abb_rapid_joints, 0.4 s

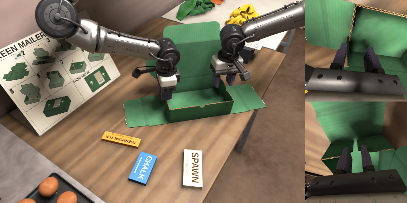R joints 37 39 -103 111 32 -69 3, 238 -150 876, -2 0 -100, -100 8 2, 24. L joints 57 20 -124 108 41 -65 -74, 254 63 899, 0 0 -100, -8 -100 0, 42. Torso joints 586. Base. Camera 883 -360 1476, -71 18 -69, 26 97 -1
T_ROB_R: MoveAbsJ [37.1,38.7,-103.1,110.8,31.7,-68.6,3.4], vmax, fine, tool0;
T_ROB_R: g_MoveTo 23.8;
T_ROB_L: MoveAbsJ [56.7,19.7,-123.9,108.3,40.6,-64.8,-73.9], vmax, fine, tool0;
T_ROB_L: g_MoveTo 42.1;
Set_torso [586.5];
Set_base [0.0,0.0,0.0];

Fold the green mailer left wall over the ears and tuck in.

T_ROB_R: MoveAbsJ [36.9,38.6,-103.2,110.2,31.6,-68.3,3.4], vmax, fine, tool0;
T_ROB_R: g_MoveTo 24.7;
T_ROB_L: MoveAbsJ [52.7,20.2,-125.6,99.5,38.1,-58.0,-77.1], vmax, fine, tool0;
Set_base [0.0,0.2,0.0];
